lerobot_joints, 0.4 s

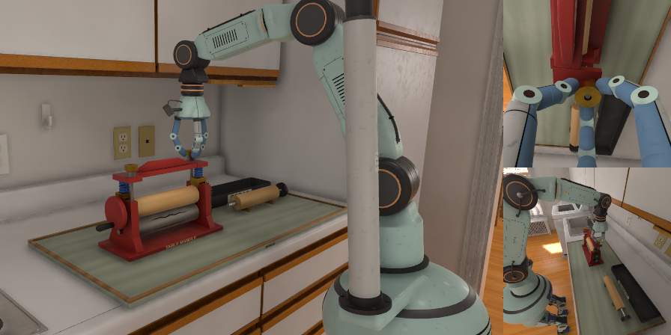R joints -11 16 86 -1 72 35, 489 96 222, -1 0 -100, 92 -39 -1, 22, tips 0 -19 147, 17 10 147, -17 9 147. Torso joints 292. Base. Camera -379 868 426, 63 -75 -21, -76 -65 4
{"j1.pos": -11.4, "j2.pos": 16.0, "j3.pos": 85.5, "j4.pos": -1.4, "j5.pos": 72.2, "j6.pos": 34.5, "grip.pos": 16, "thumb_x.pos": 0.0, "thumb_y.pos": -18.9, "thumb_z.pos": 146.7, "index_x.pos": 17.0, "index_y.pos": 10.2, "index_z.pos": 146.6, "middle_x.pos": -16.7, "middle_y.pos": 9.0, "middle_z.pos": 146.6, "t1.pos": 291.8, "forward.pos": 0.0, "left.pos": 0.0, "turn_left.pos": 0.0}

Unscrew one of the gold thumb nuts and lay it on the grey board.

{"j1.pos": -11.2, "j2.pos": 15.9, "j3.pos": 85.4, "j4.pos": -1.1, "j5.pos": 72.3, "j6.pos": -17.4, "grip.pos": 6, "thumb_x.pos": 0.0, "thumb_y.pos": -4.1, "thumb_z.pos": 139.8, "index_x.pos": -0.3, "index_y.pos": -1.4, "index_z.pos": 136.6, "middle_x.pos": 1.2, "middle_y.pos": 0.3, "middle_z.pos": 136.7, "t1.pos": 291.9, "forward.pos": 0.0, "left.pos": 0.0, "turn_left.pos": 0.0}
